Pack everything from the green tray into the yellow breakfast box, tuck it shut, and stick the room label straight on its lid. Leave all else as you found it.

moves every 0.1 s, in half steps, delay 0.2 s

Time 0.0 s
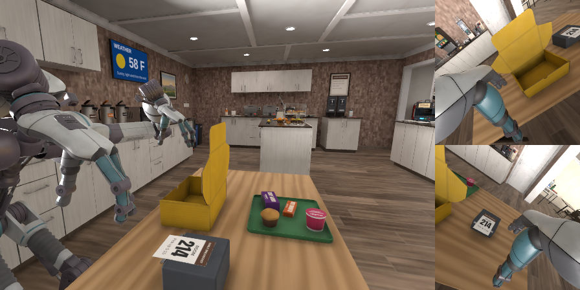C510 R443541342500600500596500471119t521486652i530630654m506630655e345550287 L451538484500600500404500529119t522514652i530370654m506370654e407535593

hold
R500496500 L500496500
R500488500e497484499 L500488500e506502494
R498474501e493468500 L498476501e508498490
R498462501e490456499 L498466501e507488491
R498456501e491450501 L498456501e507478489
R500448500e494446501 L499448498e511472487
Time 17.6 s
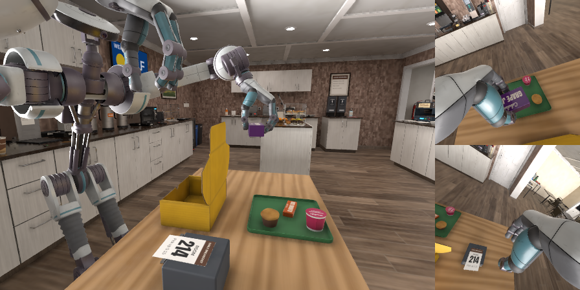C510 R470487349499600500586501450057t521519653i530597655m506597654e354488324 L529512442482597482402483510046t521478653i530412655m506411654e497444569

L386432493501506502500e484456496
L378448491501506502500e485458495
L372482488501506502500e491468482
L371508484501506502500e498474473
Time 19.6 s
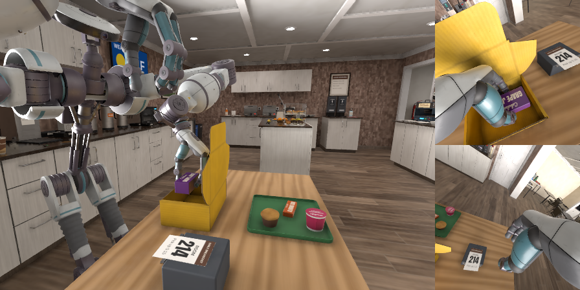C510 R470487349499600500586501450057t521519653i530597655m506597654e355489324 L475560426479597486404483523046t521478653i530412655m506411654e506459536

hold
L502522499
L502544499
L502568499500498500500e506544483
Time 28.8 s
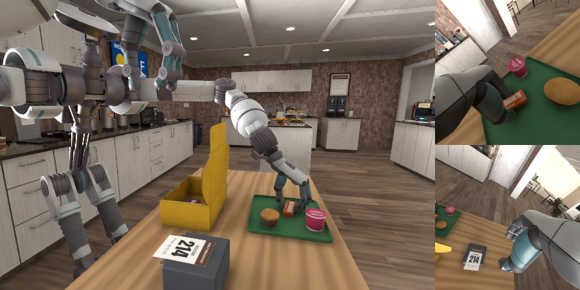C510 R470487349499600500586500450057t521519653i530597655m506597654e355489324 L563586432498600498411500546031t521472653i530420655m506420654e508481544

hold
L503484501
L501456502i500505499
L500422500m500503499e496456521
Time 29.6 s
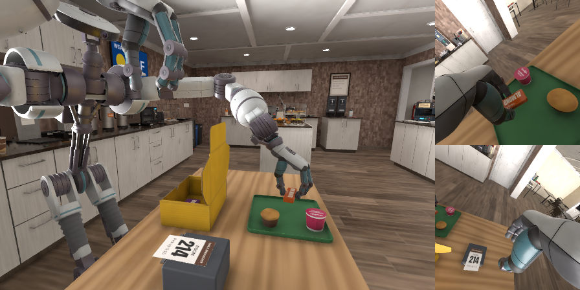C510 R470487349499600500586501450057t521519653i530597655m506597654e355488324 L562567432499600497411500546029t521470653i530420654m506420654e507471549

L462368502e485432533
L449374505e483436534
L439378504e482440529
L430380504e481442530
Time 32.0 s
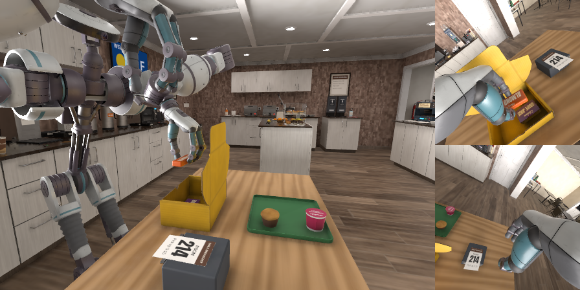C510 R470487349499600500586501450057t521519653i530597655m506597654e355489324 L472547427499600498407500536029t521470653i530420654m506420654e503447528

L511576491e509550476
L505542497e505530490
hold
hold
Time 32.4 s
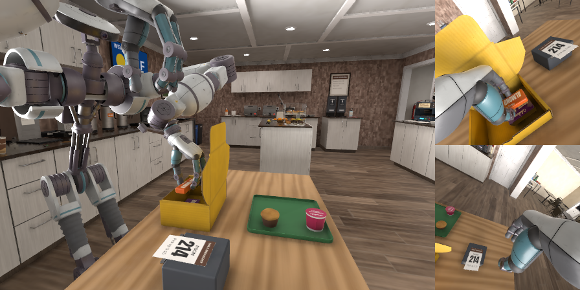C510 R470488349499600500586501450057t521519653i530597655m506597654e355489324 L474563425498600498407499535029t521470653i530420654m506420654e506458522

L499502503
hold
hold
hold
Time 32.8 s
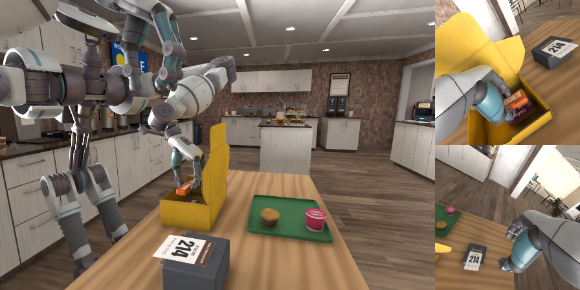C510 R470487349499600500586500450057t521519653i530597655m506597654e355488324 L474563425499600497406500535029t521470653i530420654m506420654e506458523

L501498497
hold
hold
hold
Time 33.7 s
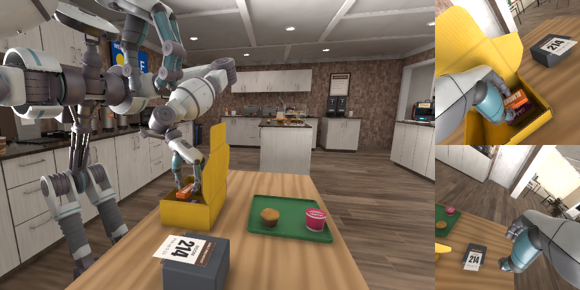C510 R470487349499600500586501450057t521519653i530597655m506597654e355489324 L475569425499600498407499538029t521470653i530420654m506420654e506463522

L498534501t500493499i500505499
L500518500t500498500i500502500m500501500
Lt500501500i500499500m500499500
hold
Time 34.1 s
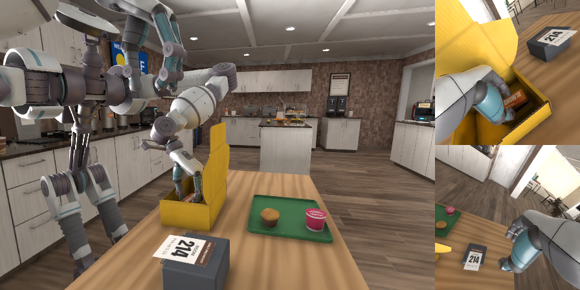C510 R470487349499600500586501450057t521519653i530597655m506597654e355488324 L475576425499600497408500539030t521471653i530420655m506420654e507467521

Li500499500m500499500
Lt500501500i500499500m500499500
Lt500503500i500496500m500496500
Lt500505500i500492500m500492500
Lt500502500i500492500m500491500
Lt500499500i500496500m500495500
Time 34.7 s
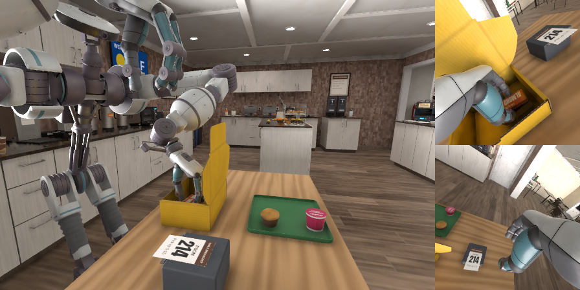C510 R470487349499600500586501450057t521519653i530597655m506597654e355489324 L475577425499600497408500539037t521474653i530416655m506417654e507467521

Li499500500m500499500
Lt500498500m500501500
Li500501500
Lt500499500m500501500
hold
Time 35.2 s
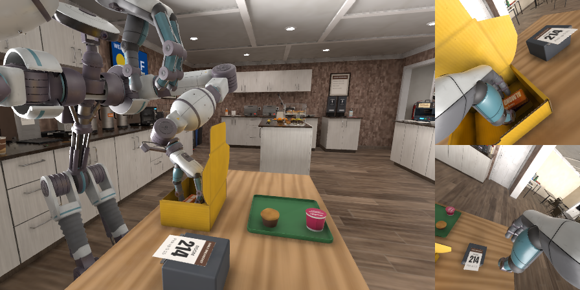C510 R470487349499600500586501450057t521519653i530597655m506597654e355489324 L475577425499600497408500539041t521473653i530411655m506411654e507467521

hold
hold
hold
L497500499
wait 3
L501472502e498480508
L500442500e496456512
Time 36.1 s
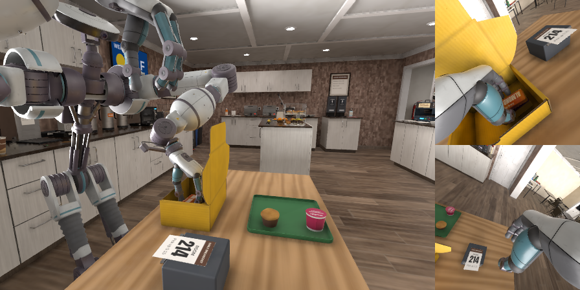C510 R470487349499600500586501450057t521519653i530597655m506597654e355489324 L475577425499600497408500539041t521473653i530411655m506411654e507468520

L496406500e493432523
L485388502501502502500t500502500i500498500m500498500e490422529
L479372503499510503500t500505500i500495500m500495500e486412546
L471370506498520504500t500508500i500492500m500492500e482414560
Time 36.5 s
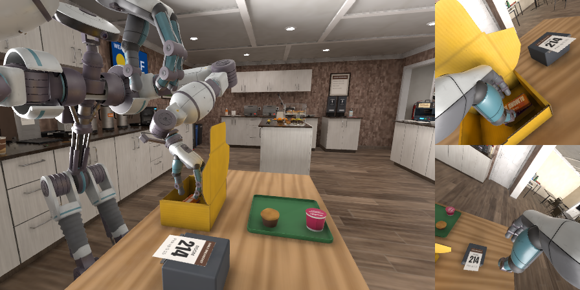C510 R470487349499600500587501450057t521519653i530597655m506597654e355488324 L474564425499600497408500539041t521473653i530411655m506411654e505456524

Re500500500 L474368507498528504500t500510500i500490500m500490500e478422576
L481366504497534507500t500510500i500490500m500490500e474430585
L494366501496538509500t500507500e471436599
L506366499496540509500
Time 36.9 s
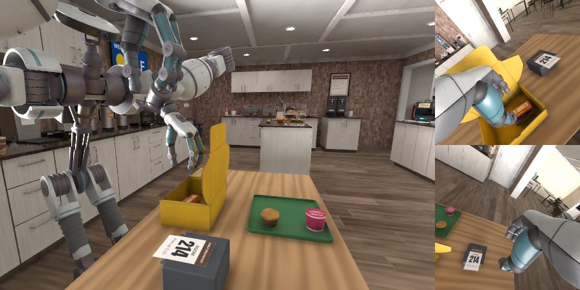C510 R470487349500600500586501450057t521519653i530597655m506597654e354488324 L469538426497600496415500552061t521482653i530401655m506401654e501440538

L529370494495542508500
L556376488493542509500
L585398482495542510500e489510567
L608422477495542510500e501528544
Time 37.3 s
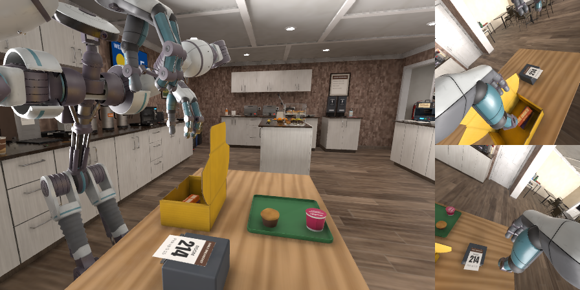C510 R470487349500600500586500450057t521519653i530597655m506597654e355488324 L471511425491599495433497574070t521487653i530397655m506397654e496434557

L625456474493540509500e513546518
L632486472493536509500e522558498
L631520470495532508500e527562479
L627544471496528505500e531568465
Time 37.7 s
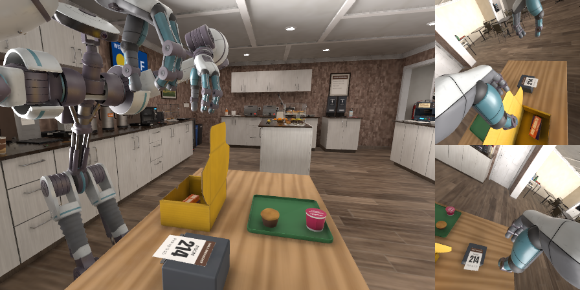C510 R470487349500600500586500450057t521519653i530597655m506597654e355488324 L492497421483598495456497590070t521487653i530397655m506397654e498441561

L616566472497518502500e527568460
L607580476497510499500e523562461
L594594478e520560463
L582606481e517558462
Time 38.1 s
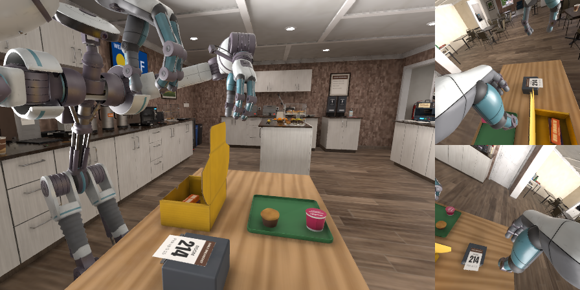C510 R470487349499600500586501450057t521519653i530597655m506597654e355488324 L516507415478598496472497596070t521487653i530397655m506397654e504454554

L567620483e516566465
L558620484499500498500e513564467
L544630488e510566471
L536630490e507564473
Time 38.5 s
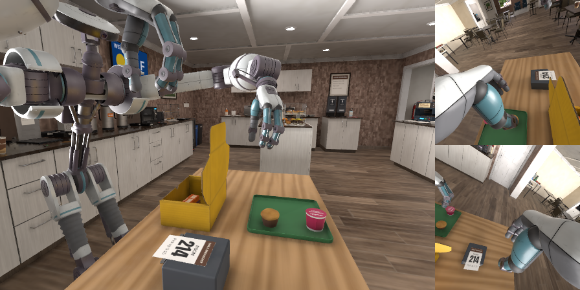C510 R470487349500600500586500450057t521519653i530597655m506597654e355488324 L532527411478598496473498596070t521487653i530397655m506397654e507467546

L524630493e504564476
L517628497e504564479
L508606498e501552486
L503576498e500538488
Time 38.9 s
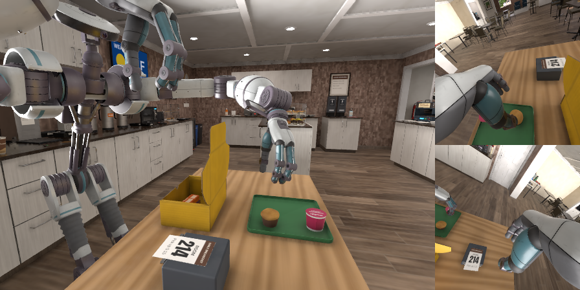C510 R470487349499600500586500450057t521519653i530597655m506597654e355488324 L539554409478598496473498596070t521487653i530397655m506397654e508480541

L501536497
L498516501
hold
hold
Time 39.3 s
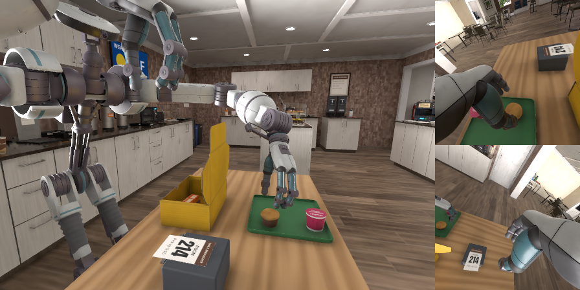C510 R470487349499600500586501450057t521519653i530597655m506597654e355488324 L540567409478598496473498596070t521487653i530397655m506397654e508486539

hold
L500524500
L497544499
L496556500
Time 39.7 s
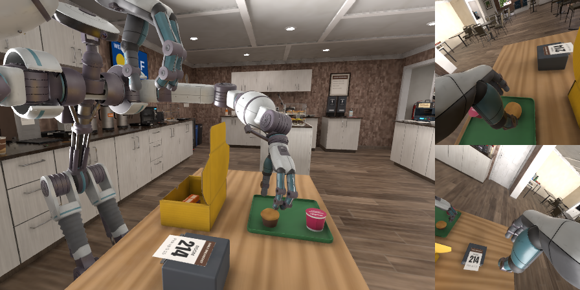C510 R470487349499600500586501450057t521519653i530597655m506597654e355488324 L540567409479598496473498596070t521487653i530397655m506397654e508486539

L499546498e499520491
L499538498
L497534499
L498522501
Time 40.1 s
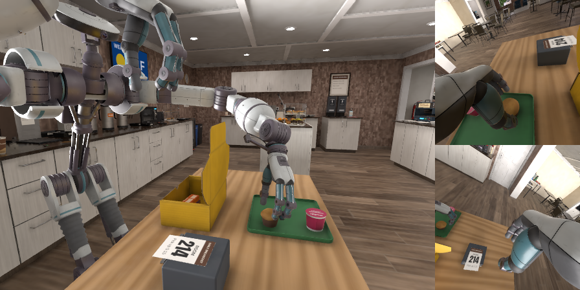C510 R470487349499600500586501450057t521519653i530597655m506597654e355488324 L540577409479598496473498596070t521487653i530397655m506397654e508491537

hold
hold
Lt500496500i500502500m500502500
Lt500493500i500505500m500505500
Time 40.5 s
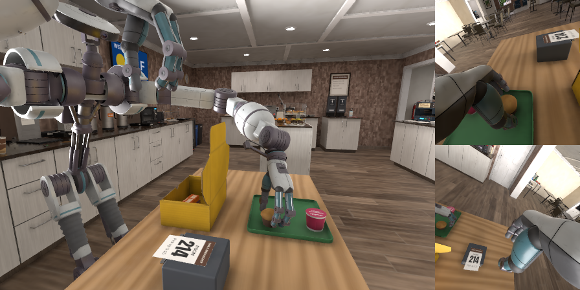C510 R470487349499600500586501450057t521519653i530597655m506597654e355488324 L540581409479598496473498596070t521487653i530397655m506397654e507493537

hold
Lt500496500i500505500m500505500
Lt500497500i500505500m500505500
Lt500497500i500505500m500505500
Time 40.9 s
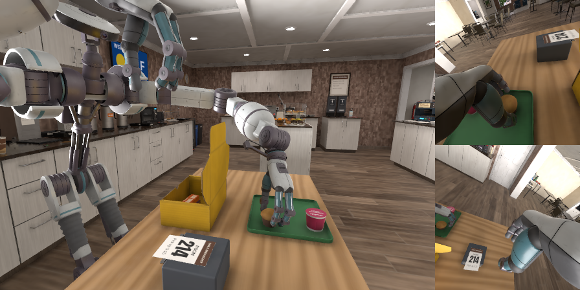C510 R470487349499600500586501450057t521519653i530597655m506597654e355488324 L540581409479598496473498596060t521481653i530401655m506401654e507493537

Lt500496500i500505500m500505500
Lt500496500i500505500m500505500
Lt500496500i500505500m500505500
Lt500499500i500501500m501500500
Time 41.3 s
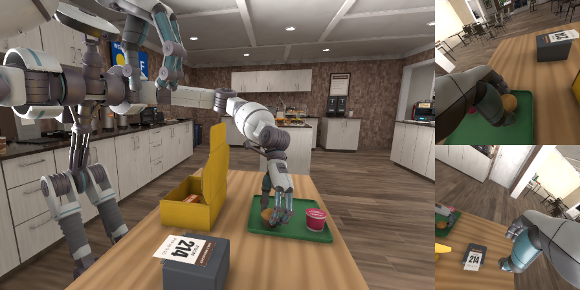C510 R470487349499600500586501450057t521519653i530597655m506597654e355488324 L540581409479598496473498596050t521478654i530407655m506407654e507493537

Lt500495499i500502499m500500499
Lt500493499i500503499
Li500504500m500503500
Lm500503500
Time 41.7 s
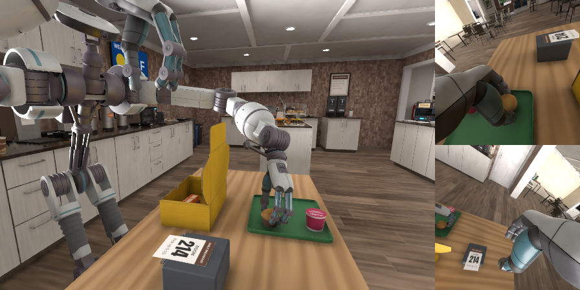C510 R470487349499600500586501450057t521519653i530597655m506597654e355488324 L540581409479598496473498596048t521477653i530409654m506408654e507493537

hold
Lt501494499i500504499m500503499
hold
hold
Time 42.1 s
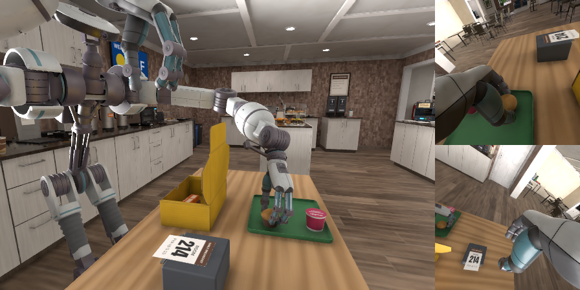C510 R470487349499600500586501450057t521519653i530597655m506597654e355488324 L540581409479598496473498596046t521476653i530410655m506409654e507493537

L500478500
L500452500
L500422500e503454512
L496408500e502446515
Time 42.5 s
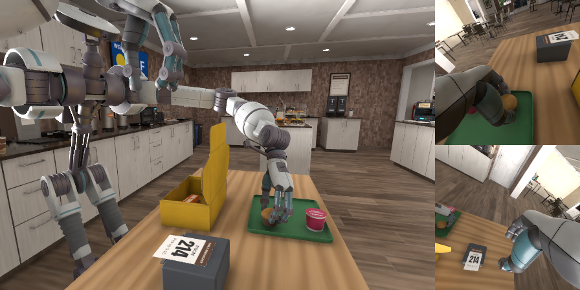C510 R470487349499600500586501450057t521519653i530597655m506597654e355488324 L540576409479598496473498596045t522475653i530411654m506410654e508491538

L492388502e501438518
L489378504e499438522
L485370507e497434525
L480370510e496434524
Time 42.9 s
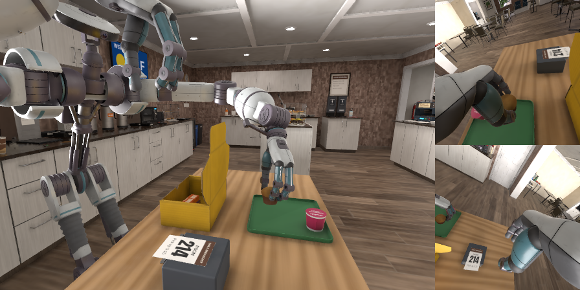C510 R470487349499600500587501450057t521519653i530597655m506597654e355488324 L538556409479598496473499596044t522475653i530411654m506410654e508479542

L472372512e493436527
L466374513e491440528
L458378516e488438531
L451382520e486440532
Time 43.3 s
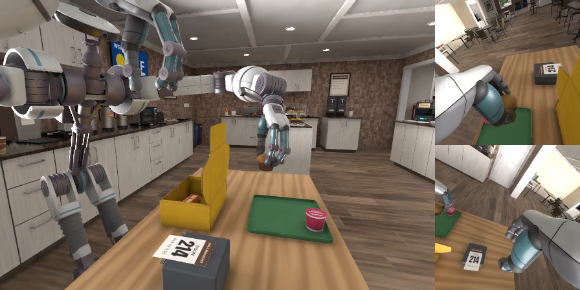C510 R470487349499600500586501450057t521519653i530597655m506597654e355488324 L533530412479598495473499596044t522475653i530411654m506410654e507466547

L442382523e484442535
L432394527501498502500e481444539
L421404531501496502500e478444546
L409414536501494502500
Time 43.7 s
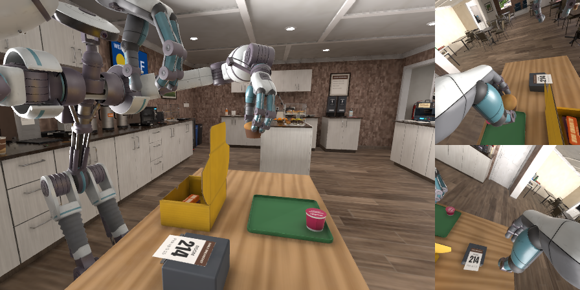C510 R470487349499600500586501450057t521519653i530597655m506597654e354488324 L522507416479598496472499596043t522475653i530411654m506410654e503454555

L399434542501492502500
L391452547500490500500e473464556
L386484552500488500500e471470564
L387512553501488502500e473480560
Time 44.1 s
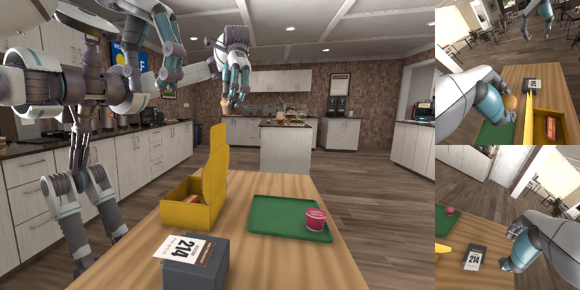C510 R470487349499600500586501450057t521519653i530597655m506597654e354488324 L502493424480598494467499594043t522474653i530411654m506410654e498445566

L396544553501488502500e480500556
L410568552501488502500e487516548
L432596550499488503500e491530543
L451608546499488503500e496538535
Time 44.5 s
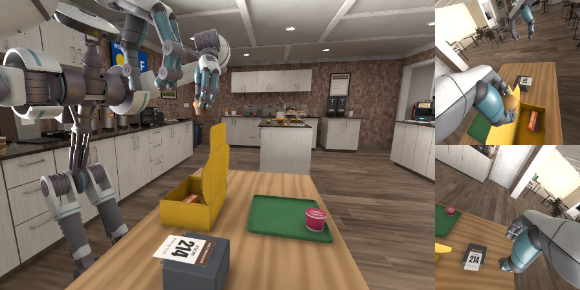C510 R470487349499600500586501450057t521519653i530597655m506597654e355489324 L481500435481598493459499591043t522474653i530411654m506410654e494444577

L471622541501488502500e503550524
L487622536501488502500e505556520
Re503502501 L504626530501488502500e506562517
L515626526500490500500e507562515
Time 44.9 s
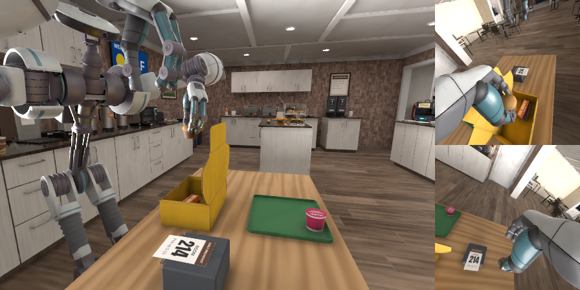C510 R470487349500600500586500450057t521519653i530597655m506597654e355488324 L474523443481598491451498587043t522474653i530411654m506410654e494453584

L527622521500492500500e506562510
L529618518500492500500e507560508
L525598511500492500500e508552498
L516566504
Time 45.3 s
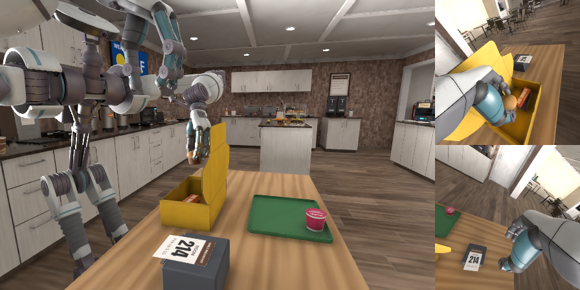C510 R470488349499600500586501450057t521519653i530597655m506597654e355489324 L478548448480597490445498584043t522474653i530411654m506410654e495466586

L508536502
hold
hold
L498500501t499496500i500503500m500502500
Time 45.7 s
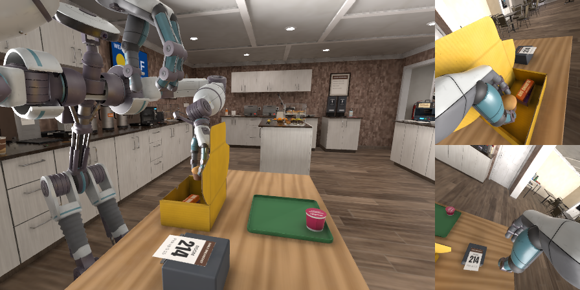C510 R470487349499600500586501450057t521519653i530597655m506597654e355489324 L480557448481598489443498582043t522474653i530411654m506410654e496471585

hold
L500512500
L500532500t500494499i500504499m500503500
L498556501
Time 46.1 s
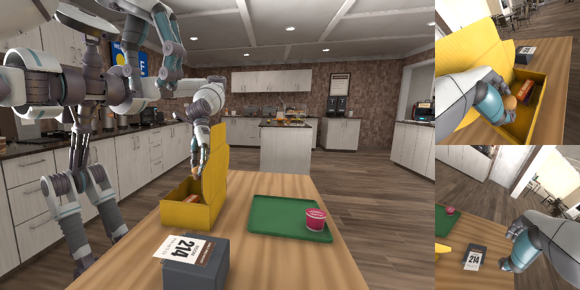C510 R470487349499600500586501450057t521519653i530597655m506597654e355489324 L480557448481598489443498582043t521474653i530412655m506411654e496471585

L498572501e508536486
L498572501e508534486
L498558501
L498542501
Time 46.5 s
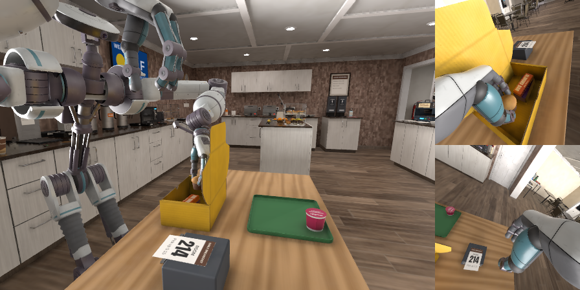C510 R470487349499600500586501450057t521519653i530597655m506597654e355489324 L480570449481598489444498582042t521474653i530412654m506411655e497478583

L498532501
L498530501
L500528500
L500522500t500497500i500502500m500501500
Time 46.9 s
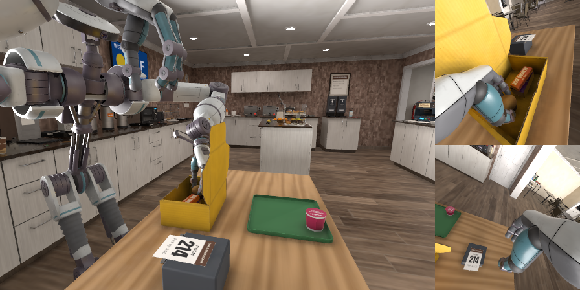C510 R470487349499600500586501450057t521519653i530597655m506597654e355489324 L480578449481598489443498582041t521474653i530413654m506411655e498483582

Lt500501500i500499500m500499500
L499504498
Lt500501500i500499500m500499500
L500500500t500501500i500499500m500499500
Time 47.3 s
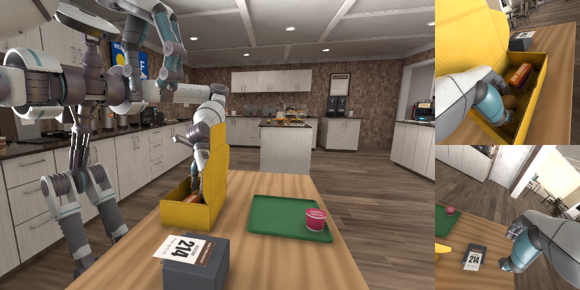C510 R470487349499600500586501450057t521519653i530597655m506597654e355489324 L480581449481598489443498582044t521475653i530411654m506410655e498485581

Lt500501500i500498500m500498500
Lt500505500i500495500m500495500
Lt500508500i500492500m500492500
Lt501509500i500490500m500491500
